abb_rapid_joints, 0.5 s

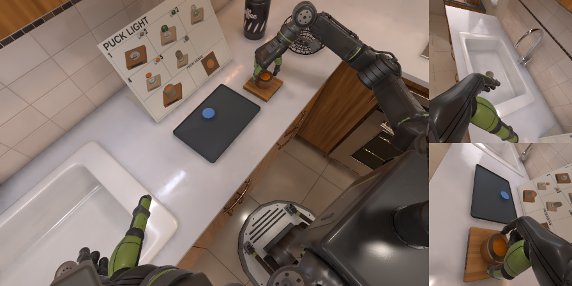R joints 73 43 -50 78 97 -87 -42, 541 -212 54, 0 0 -100, 27 96 0, 45, tips 15 6 124, 15 88 125, 7 44 74, -10 40 66, -22 39 59. L joints 42 130 13 125 -73 89 -35, 305 374 351, 80 -19 -56, 0 -95 32, 96, tips 15 12 123, 21 -106 124, 4 -106 125, -13 -107 122, -28 -104 102. Torso joints 351. Base. Camera 183 267 684, 38 -24 -90, -62 -78 -5
T_ROB_R: MoveAbsJ [73.3,42.5,-50.4,77.7,97.1,-87.3,-42.3], vmax, fine, tool0;
T_ROB_R: g_MoveTo 45.1;
T_ROB_R: Set_thumb [15.0,5.6,124.3];
T_ROB_R: Set_index [15.3,87.6,125.3];
T_ROB_R: Set_middle [6.7,43.9,73.8];
T_ROB_R: Set_ring [-9.8,40.3,65.9];
T_ROB_R: Set_little [-21.8,39.3,59.2];
T_ROB_L: MoveAbsJ [41.5,129.6,12.5,125.1,-72.7,88.7,-35.5], vmax, fine, tool0;
T_ROB_L: g_MoveTo 96.0;
T_ROB_L: Set_thumb [15.0,12.0,123.1];
T_ROB_L: Set_index [21.1,-105.6,124.2];
T_ROB_L: Set_middle [4.0,-106.2,125.3];
T_ROB_L: Set_ring [-12.6,-106.9,121.5];
T_ROB_L: Set_little [-28.1,-104.4,102.2];
Set_torso [350.8];
Set_base [0.0,0.0,0.0];

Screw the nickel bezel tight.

T_ROB_R: MoveAbsJ [80.2,29.7,-52.6,53.5,102.3,-109.6,-83.1], vmax, fine, tool0;
T_ROB_R: g_MoveTo 45.0;
T_ROB_R: Set_thumb [14.9,5.8,124.3];
T_ROB_R: Set_index [15.4,88.2,125.2];
T_ROB_R: Set_middle [6.7,44.0,74.0];
T_ROB_R: Set_ring [-9.7,40.7,65.7];
T_ROB_R: Set_little [-21.7,39.2,59.2];
T_ROB_L: MoveAbsJ [41.5,129.7,12.6,125.1,-72.6,88.7,-35.4], vmax, fine, tool0;
